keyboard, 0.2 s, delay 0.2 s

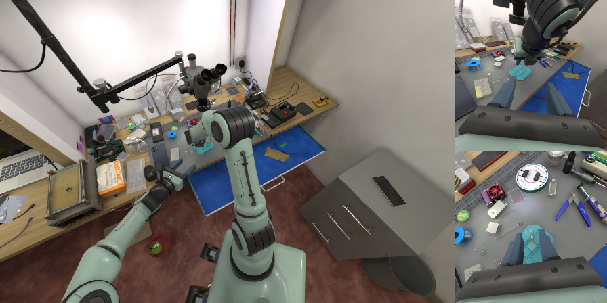R -126 695 563, 4 80 60, 100 0 -7, 33. L -177 629 366, 41 30 86, 90 1 -43, 60. Camera 752, 0 82 57, 100 0 0

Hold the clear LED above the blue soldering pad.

R> f11 w2 x19
